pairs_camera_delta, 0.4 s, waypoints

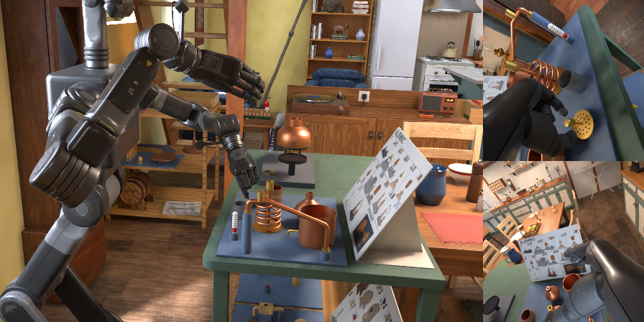R -14 -177 1123, 25 26 93, 95 14 -29, 96, tips 15 -12 123, 21 106 124, 4 106 125, -13 107 122, -28 104 102. L 12 98 1546, 27 91 31, -19 -26 95, 14, tips 15 -27 124, 15 -67 126, 6 -43 75, -10 -40 66, -22 -39 60. Base. Camera 609, 3 -95 -30

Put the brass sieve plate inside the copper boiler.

R: position x=+0 y=+0 z=+0 rotation rx=+0.0 ry=+0.0 rz=+0.0 | L: position x=-1 y=+5 z=+1 rotation rx=+0.0 ry=+0.0 rz=-0.1 grip=-3 thumb thumb_x=+0 thumb_y=-3 thumb_z=+0 index index_x=+0 index_y=+3 index_z=+0 middle middle_x=+0 middle_y=+0 middle_z=+0 ring ring_x=+0 ring_y=+0 ring_z=+0 little little_x=+0 little_y=+0 little_z=+0 | base forward=+0 left=+0 turn_left=+0.0
